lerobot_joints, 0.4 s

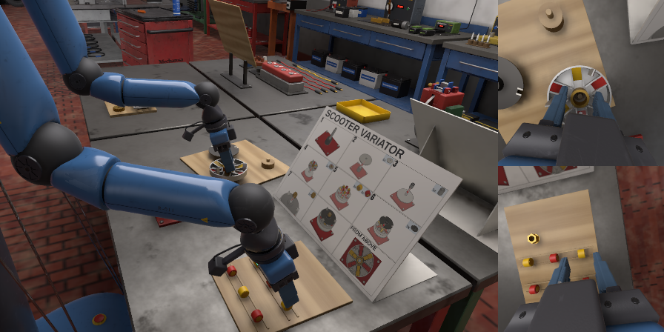R joints 22 12 74 12 -70 -36, 552 -362 68, 35 8 -94, 20 -98 0, 43. L joints -9 9 79 -1 -71 2, 548 141 66, 29 -4 -96, -13 -99 0, 47. Torso joints 815. Base. Camera 355 -810 599, 23 84 -49, 97 -24 4
{"right_j1.pos": 22.4, "right_j2.pos": 12.1, "right_j3.pos": 74.5, "right_j4.pos": 12.4, "right_j5.pos": -69.7, "right_j6.pos": -36.5, "right_grip.pos": 46, "left_j1.pos": -9.4, "left_j2.pos": 8.7, "left_j3.pos": 79.5, "left_j4.pos": -0.7, "left_j5.pos": -71.0, "left_j6.pos": 2.0, "left_grip.pos": 50, "t1.pos": 815.5, "forward.pos": 0.0, "left.pos": 0.0, "turn_left.pos": 0.0}

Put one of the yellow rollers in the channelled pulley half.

{"right_j1.pos": 22.4, "right_j2.pos": 12.1, "right_j3.pos": 74.5, "right_j4.pos": 12.4, "right_j5.pos": -69.7, "right_j6.pos": -36.5, "right_grip.pos": 46, "left_j1.pos": -9.5, "left_j2.pos": 8.7, "left_j3.pos": 79.2, "left_j4.pos": -0.8, "left_j5.pos": -70.7, "left_j6.pos": 2.1, "left_grip.pos": 26, "t1.pos": 815.5, "forward.pos": 0.1, "left.pos": 0.1, "turn_left.pos": 0.0}
